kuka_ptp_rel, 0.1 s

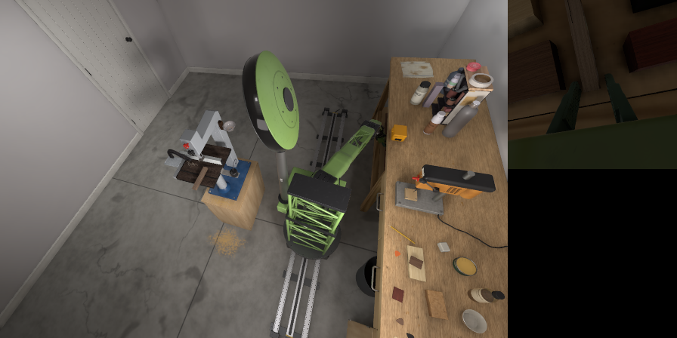R joints 16 100 38 -51 41 -73, 1049 -411 338, 6 -54 -84, -99 -10 0, 42. Torso joints 637. Base. Camera -563 -46 2181, 42 35 -84, 41 -89 -16

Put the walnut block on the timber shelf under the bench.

PTP_REL {A1 -0.57, A2 -1.40, A3 2.58, A4 -0.94, A5 -0.42, A6 1.80}
GRIP(49.1)
